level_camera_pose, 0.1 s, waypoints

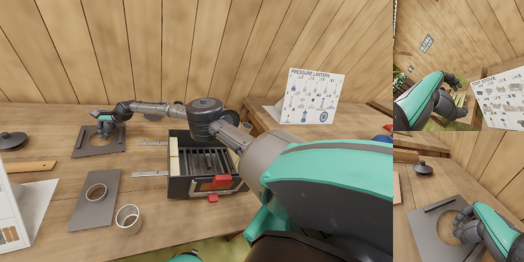R -331 513 456, -20 94 -26, -79 1 62, 4, tips 15 37 124, 24 57 125, 6 57 125, -10 40 66, -22 39 60. L -574 107 -106, -31 88 36, 59 47 -65, 47, tips 15 -16 124, 24 -77 125, 6 -77 126, -10 -40 66, -22 -39 59. Base. Head -43 32. Camera 533, 12 66 74, 99 -17 0
R417628364480594474421501562004t500500500i500500500m500500500r500500500l500500500 L356527224469588536559547435047t500500500i500500500m500500500r500500500l500500500 B500500500 E500500

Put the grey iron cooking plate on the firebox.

R427628366481594472420502561004r501500500l501500501 L356527224470588536559547434047t500501500i500499500m500499500l500500499 E505500
